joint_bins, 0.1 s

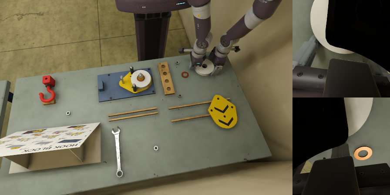R joints -56 62 41 54 1 23 -27, 295 166 14, -1 0 -100, 99 -13 -1, 0. L joints 21 61 29 103 0 -14 -118, 311 285 14, 0 0 -100, -99 13 0, 94. Torso joints 896. Base. Camera 792 -180 816, -39 6 -92, 15 99 0

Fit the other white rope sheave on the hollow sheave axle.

128 129 127 127 128 129 128 0 127 128 128 128 128 127 129 255 128 128 128 128
